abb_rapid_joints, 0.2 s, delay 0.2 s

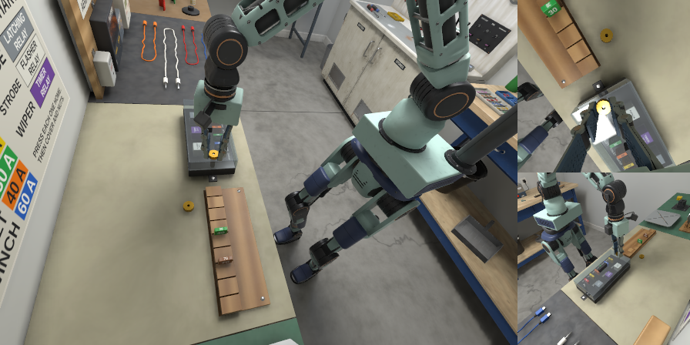R joints 22 41 13 90 -12 51 111, 566 -118 968, 0 0 -100, 91 -42 0, 22. Torso joints 420. Base. Camera 722 289 1445, -40 -50 -77, -90 38 21
MoveAbsJ [21.6,41.1,13.4,89.6,-11.7,51.0,110.7], vmax, fine, tool0;
g_MoveTo 22.4;
Set_torso [419.6];
Set_base [0.0,0.0,0.0];

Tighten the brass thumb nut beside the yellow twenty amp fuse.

MoveAbsJ [20.5,41.0,12.1,89.5,-10.6,50.9,114.8], vmax, fine, tool0;
g_MoveTo 0.0;
Set_base [-0.1,0.0,0.0];
